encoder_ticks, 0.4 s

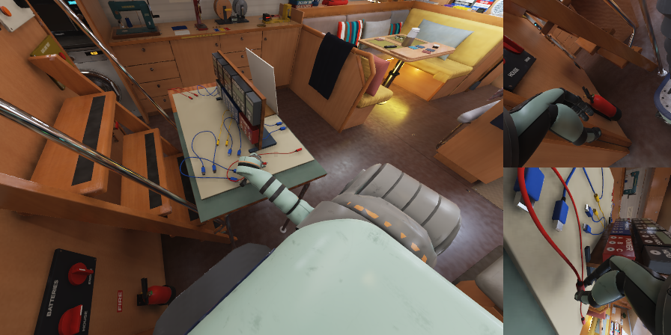R joints 3 15 -6 104 -4 -98 41, 398 -401 879, -20 -64 -74, 95 -30 0, 2, tips 13 29 105, 13 49 106, 5 37 54. L joints -27 32 -26 73 12 2 13, 134 341 610, 0 0 -100, -98 17 0, 22, tips 12 -22 104, 18 -57 105, 4 -57 105. Torso joints 352. Base. Head -39 51. Camera 66 -48 1475, 46 -40 -79, -63 -77 2
2083,2214,1980,3235,1999,929,2510,2,13,29,105,13,49,106,5,37,54,1745,2410,1757,2881,2182,2068,2193,22,12,-22,104,18,-57,105,4,-57,105,352,0,0,2048,1601,2628

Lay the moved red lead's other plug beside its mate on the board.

2123,2193,2036,3387,2091,749,2440,0,14,42,101,15,36,102,5,38,53,1746,2410,1757,2880,2181,2069,2193,23,12,-22,104,18,-58,105,4,-57,106,352,0,0,2048,1599,2628
